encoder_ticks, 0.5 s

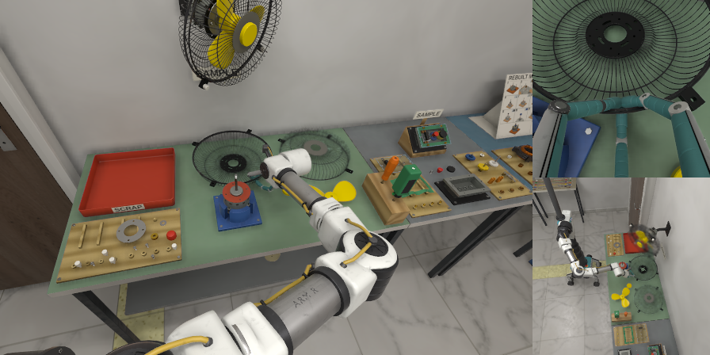R joints 65 62 -77 87 85 -40 109, 734 -384 833, 53 33 -78, 12 -94 -31, 1, tips 0 -5 199, 4 2 199, -9 6 199. Torso joints 349. Base. Camera 9 -314 1601, 69 -10 -72, -9 -99 6
2792,2753,1173,3033,3011,1592,3289,1,0,-5,199,4,2,199,-9,6,199,349,0,0,2048

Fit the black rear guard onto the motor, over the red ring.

2812,2773,1185,3065,3011,1562,3306,36,0,20,187,-26,-15,182,23,-14,182,349,0,0,2048
